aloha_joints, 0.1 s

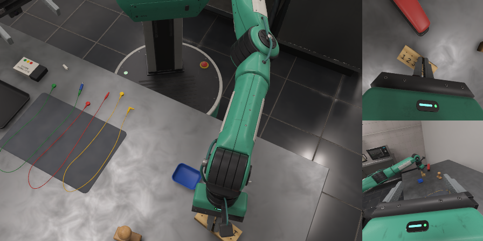R joints 79 101 -45 135 -67 31 4, 449 -316 307, 78 61 -14, 62 -79 0, 110. L joints 89 -4 -61 25 -120 84 6, 866 34 32, 29 -10 -95, -34 -94 -1, 5. Torso joints 454. Camera 1027 -69 839, -49 7 -87, 13 99 1
[1.561, -0.079, -1.057, 0.429, -2.087, 1.458, 0.105, 0.05, 1.384, 1.760, -0.781, 2.351, -1.168, 0.532, 0.061, 1.00, 0.454]

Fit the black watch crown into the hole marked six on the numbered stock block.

[1.568, -0.081, -1.057, 0.424, -2.086, 1.461, 0.103, 0.06, 1.384, 1.760, -0.781, 2.351, -1.168, 0.532, 0.061, 1.00, 0.454]
